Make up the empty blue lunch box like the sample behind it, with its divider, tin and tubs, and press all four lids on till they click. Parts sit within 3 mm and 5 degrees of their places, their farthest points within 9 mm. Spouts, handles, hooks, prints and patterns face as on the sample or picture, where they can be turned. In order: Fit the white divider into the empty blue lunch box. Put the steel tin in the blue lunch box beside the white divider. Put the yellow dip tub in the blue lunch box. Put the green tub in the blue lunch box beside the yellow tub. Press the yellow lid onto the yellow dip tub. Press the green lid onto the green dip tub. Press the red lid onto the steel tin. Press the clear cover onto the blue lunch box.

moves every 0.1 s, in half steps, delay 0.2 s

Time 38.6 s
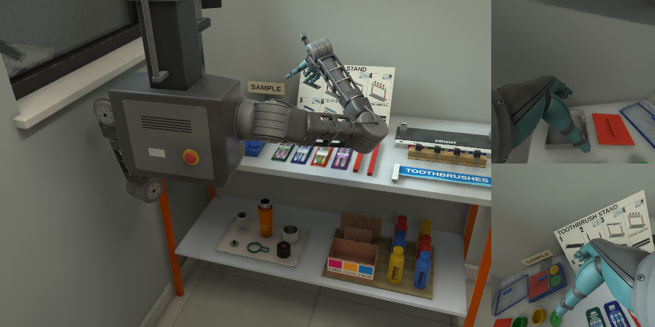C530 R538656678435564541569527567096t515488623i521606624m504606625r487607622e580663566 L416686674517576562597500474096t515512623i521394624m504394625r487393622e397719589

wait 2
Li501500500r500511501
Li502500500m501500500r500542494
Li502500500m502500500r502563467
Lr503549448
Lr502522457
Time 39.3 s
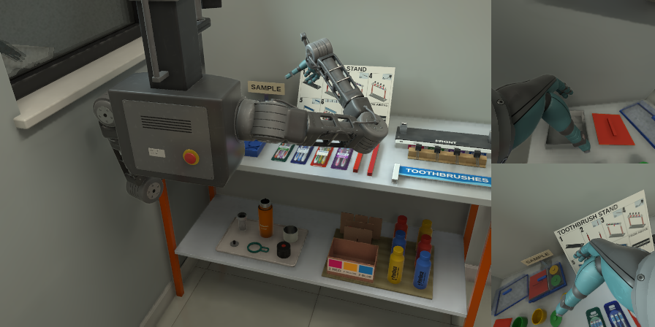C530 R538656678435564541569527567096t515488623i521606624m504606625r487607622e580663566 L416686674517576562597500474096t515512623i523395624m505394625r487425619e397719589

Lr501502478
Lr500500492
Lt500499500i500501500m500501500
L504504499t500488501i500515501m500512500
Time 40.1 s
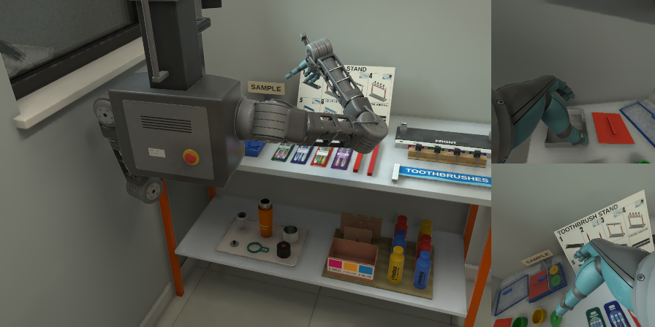C530 R538656678435564541569527567096t515488623i521606624m504606625r487607622e580663566 L417687674516576562597500474076t515499624i523410625m506406625r490460566e397719588

Lt500488500i500512500m500512500
Lt500489500i500512500m500512500
Lt500490500i500512500m500512500
R500494500 L500494498t500491500i500511500m501512500
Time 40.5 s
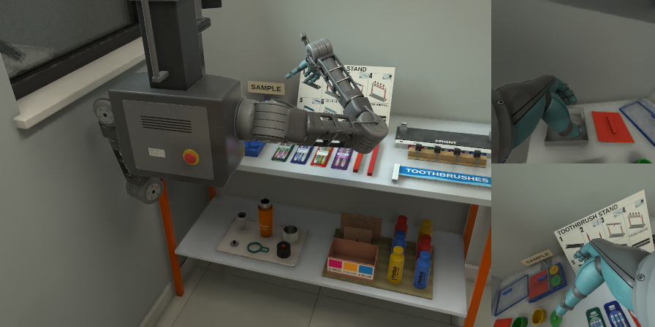C530 R538656678435564541569527567096t515488623i521606624m504606625r487607622e580663566 L417687674517576562597500474049t515486624i524423625m506420625r490460566e398719588

R500482500e500482500 L500480500t500490500i500506500m501507500e500482500
R500464500e500464500 L500464500t500495500i500503500m500505500e498464500
R500450500e500452502 L500450502t500496500m500504500e500452502
R500446500e501450504 L500448500t500498499i500502499m500502499e505454505
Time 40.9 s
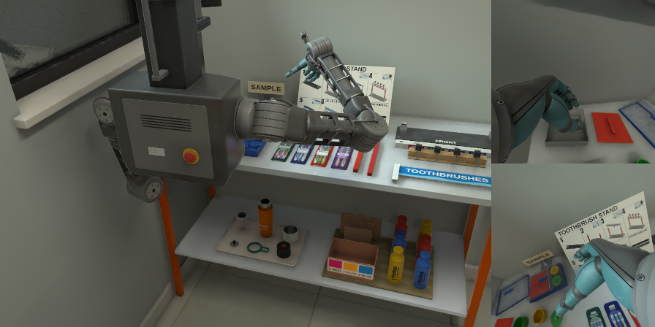C530 R538652678435564541569527567096t515488623i521606624m504606625r487607622e580660566 L417683673517576562597500474024t515473625i524435626m507433625r490460566e398715589

R500448500e501452504 L500448500t501492498i499505499m500504498r500499498e505456505
R500454500e500456502 L500454500t500498500i500501500m500501500r500499500e500456502
R500460500e500458500 L500458500t500495499i500502500m500503500r500500499e498456498
R500458500e500456500 L500458500t499502501i500497501m500499501e498456498
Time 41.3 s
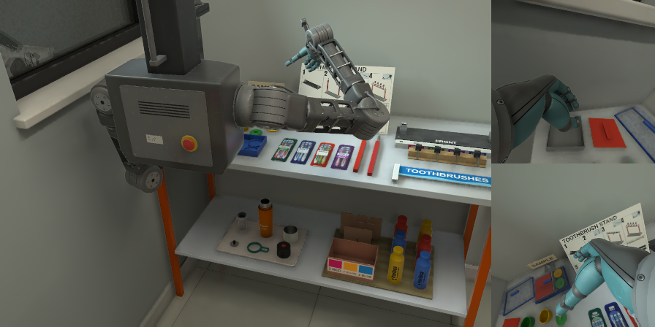C530 R539642678435564541569527567096t515488623i521606624m504606625r487607622e580652567 L417673674517576562597500474015t516468623i523439625m506437624r490460565e399708590

R500460500e500458498 L500462500r500500501e497458494
R500472500e501464496 L500472500i500498500r500500501e492462487
R500490500
hold
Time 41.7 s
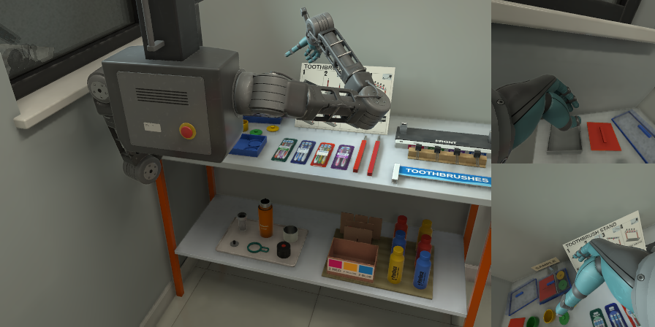C530 R539633678435564541569527567096t515488623i521606624m504606625r487607622e580641566 L417665674517576562597500474018t515470624i523436626m506437625r490460566e398697589

hold
hold
hold
B499500499
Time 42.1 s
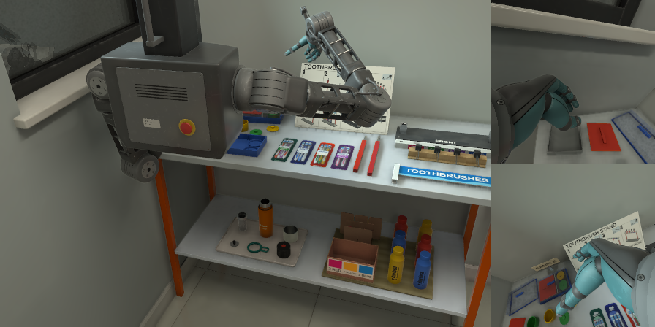C530 R539633678435564541569527567096t515488623i521606624m504606625r487607622e580641566 L417665674517576562597500474018t515470624i524436625m506436625r490460566e397696588

B496500493
B491500483
B485500472
B479500461
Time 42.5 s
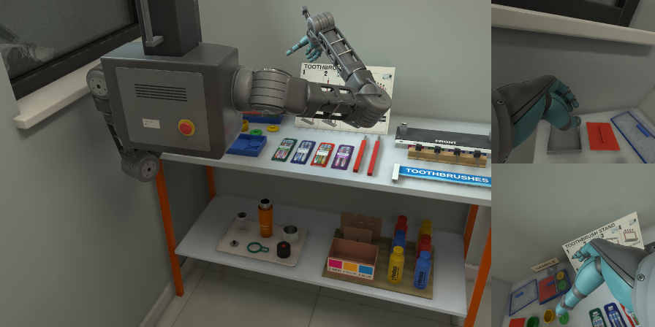C530 R541633675436564543571527566096t515488623i521606624m504606625r487607622e580641562 L419664673518576562596500472018t515470624i524436625m506436625r490460566e398696588

B473500451
B468498442
B464496435
B460495428
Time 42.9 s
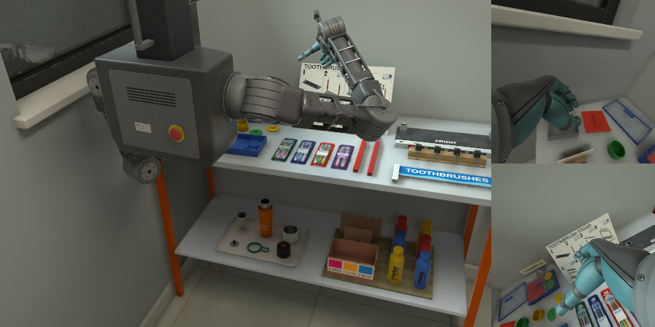C530 R553633651442564551579527556096t515488623i521606624m504606625r487607622e577641534 L433664665526576559591501459018t515470624i524436625m506436625r490460566e400696584

B457492423
B455489419
B454486417
B454483416
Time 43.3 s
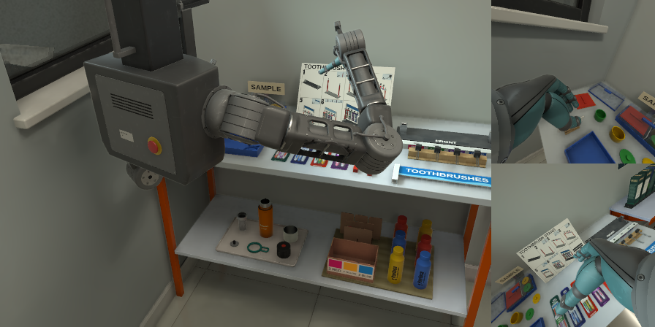C530 R567633614453564561588527540096t515488623i521606624m504606625r487607622e570641500 L451664650536576553582501443018t515470624i524436625m506436625r490460566e404696578

B456480417
B459479419
B463478423
B467478429
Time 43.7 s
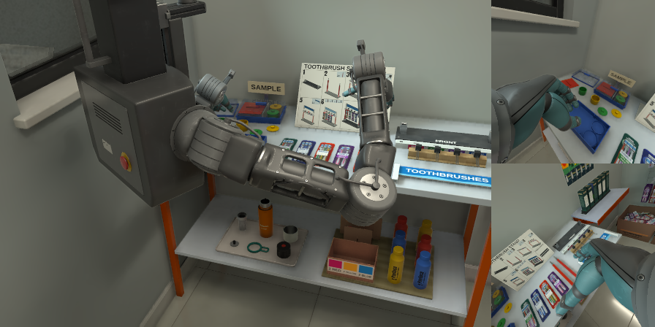C530 R578633561469564570595527518096t515488623i521606624m504606625r487607622e554641450 L475665624548577543566500425018t515470624i524436625m506436625r490460566e410696566

B471478435
B476480443
B481482452
B486486462
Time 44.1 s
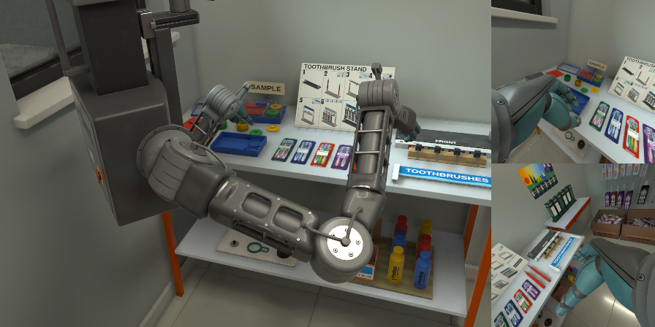C530 R581633511485564575596527497096t515488623i521606624m504606625r487607622e529641403 L493665594556577531548500412018t515470624i524436625m506436625r490460566e418696550

B490490472
B495494483
hold
hold
